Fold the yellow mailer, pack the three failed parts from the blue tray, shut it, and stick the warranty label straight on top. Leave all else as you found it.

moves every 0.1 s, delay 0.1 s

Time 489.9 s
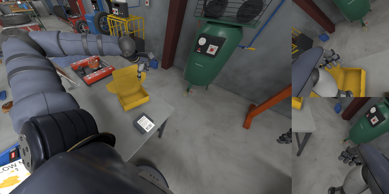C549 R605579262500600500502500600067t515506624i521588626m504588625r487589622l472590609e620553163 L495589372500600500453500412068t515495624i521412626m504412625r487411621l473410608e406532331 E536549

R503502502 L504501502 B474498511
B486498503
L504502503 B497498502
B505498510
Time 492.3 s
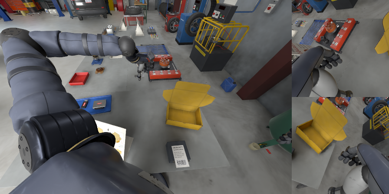C549 R605579261500600500502500600067t515506624i521588626m504588625r487589622l472590609e619553162 L496589372500600500453500412068t515495624i521412626m504412625r487411621l473410608e406532330 E536549

hold
hold
hold
hold
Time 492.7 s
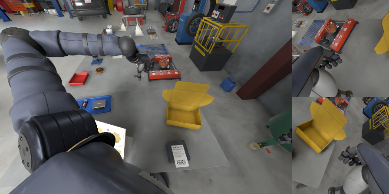C549 R605579261500600500502500600067t515506624i521588626m504588625r487589622l472590609e619553161 L496589372500600500453500412068t515495624i521412626m504412625r487411621l473410608e406532330 E536549

R500500499 L500500499
R500504500e500504500 L500504500e500504500
R500512500e500512500 L500512500e500512500
R500520500e500519499 L500520500e500519500
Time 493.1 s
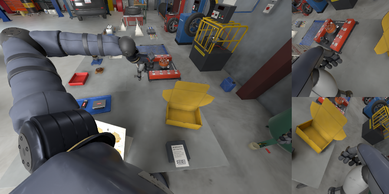C549 R605579262500600500502500600067t515506624i521588626m504588625r487589622l472590609e619553162 L496589372500600500453500412068t515495624i521412626m504412625r487411621l473410608e406532330 E536549

R500524500e500521499 L500524500e500522500
R500524500e500522500 L500524500e500522500
R500520500e500522501 L500520500e500522500
R500513500e501517502 L500512500e500517500
